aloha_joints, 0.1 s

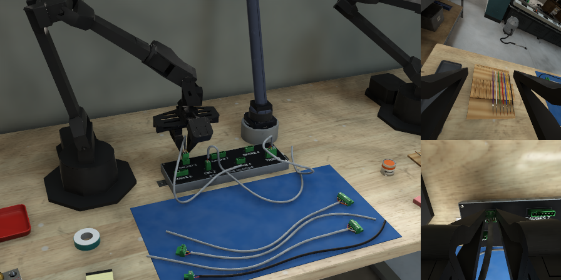R joints 78 -13 138 6 57 74, 88 -242 57, -10 -1 -100, -1 100 -1, 14. L joints -46 -56 153 56 61 123, 282 487 193, 81 -20 -55, -3 -95 31, 66. Camera 1178 -603 785, -80 31 -52, 36 93 1
[-0.800, -0.984, 2.678, 0.970, 1.063, 2.146, 1.00, 1.367, -0.232, 2.414, 0.111, 0.992, 1.290, 0.22]

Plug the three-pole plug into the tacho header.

[-0.800, -0.984, 2.678, 0.970, 1.063, 2.146, 1.00, 1.348, -0.231, 2.413, 0.133, 0.995, 1.258, 0.06]
